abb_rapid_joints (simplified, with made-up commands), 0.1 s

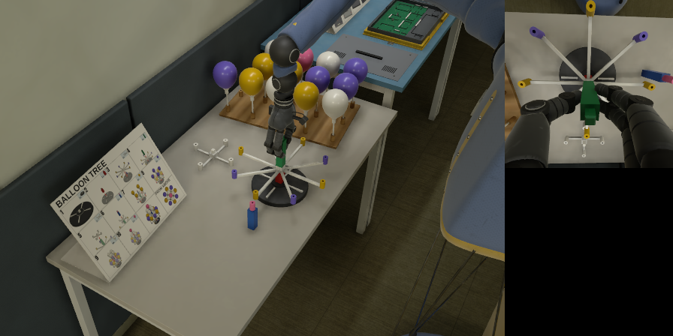R joints 96 41 -121 108 -62 -4 76, 699 -237 917, 0 3 -100, 20 98 3, 17, tips 0 -20 175, 15 19 178, -15 19 177. Torso joints 841. Base. Camera 218 1142 2138, 29 -69 -67, -92 -39 -1
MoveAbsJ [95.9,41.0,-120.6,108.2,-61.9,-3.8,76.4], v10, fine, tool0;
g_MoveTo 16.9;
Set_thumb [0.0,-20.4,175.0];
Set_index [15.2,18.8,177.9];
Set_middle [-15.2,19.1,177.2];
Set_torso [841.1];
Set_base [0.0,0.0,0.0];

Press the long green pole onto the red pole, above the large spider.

MoveAbsJ [96.1,41.0,-120.5,108.4,-62.2,-3.7,76.5], v20, fine, tool0;
g_MoveTo 3.7;
Set_thumb [0.0,-20.4,174.0];
Set_index [15.2,17.8,177.9];
Set_middle [-15.2,18.1,177.2];
Set_base [-0.1,0.0,0.0];
